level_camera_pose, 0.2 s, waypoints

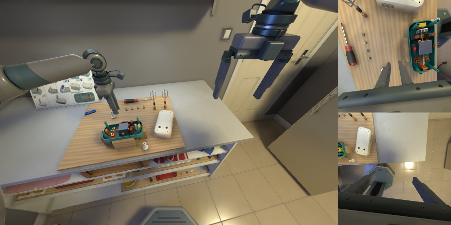R 225 213 313, 0 100 0, 100 0 0, 128. L -289 414 457, 1 100 -1, 18 -1 -98, 27. Base. Camera 1407, 0 69 73, 100 0 0
R556553328500600500600500500128 L428603364501600499518499402027 B500500500

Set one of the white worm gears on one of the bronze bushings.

L415609374500600500517500401027
